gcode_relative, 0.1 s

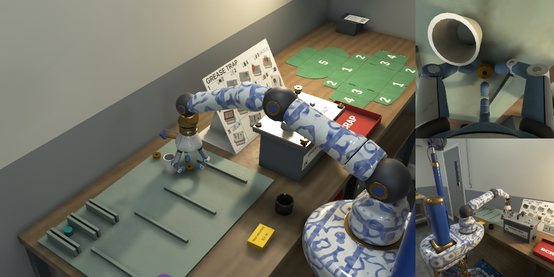R 693 22 23, 0 1 -100, -17 -99 -1, 40, tips 0 -28 132, 24 14 133, -24 14 133. Base. Camera -135 978 1057, 50 -64 -59, -79 -61 -1

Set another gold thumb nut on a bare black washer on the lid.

G91 G1 X0.1 Y0.1 Z-1.4 A0.0 B0.0 C0.0 S40.1
